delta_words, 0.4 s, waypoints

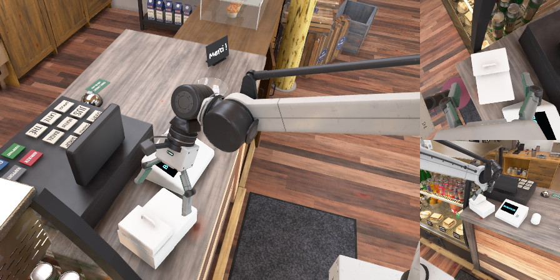R -79 677 480, -28 88 -39, -80 1 60, 126. Camera 820, 4 70 71, 100 -5 0

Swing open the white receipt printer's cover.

R left 2 down 2 away 1 ccw 1 tipleft 1
